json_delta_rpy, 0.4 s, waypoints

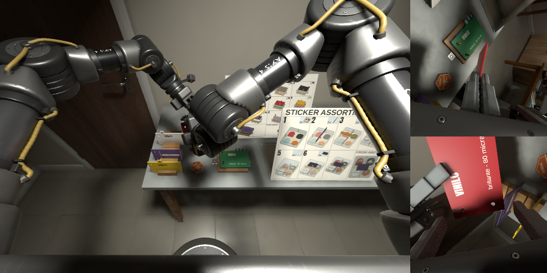R 478 57 211, 63 38 -68, -63 -27 -73, 99. L 554 21 212, -38 -61 -69, -62 -38 68, 2. Base. Head 0 50. Camera 127 0 617, 64 0 -77, 0 -100 0

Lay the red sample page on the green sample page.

{"right": {"position": {"x": 17.3, "y": 8.0, "z": -16.7}, "rotation": {"roll": 0.5, "pitch": 0.0, "yaw": -0.5}}, "left": {"position": {"x": 0.3, "y": 0.1, "z": 0.0}, "rotation": {"roll": -0.1, "pitch": -0.1, "yaw": 0.0}, "grip": 0.00}}
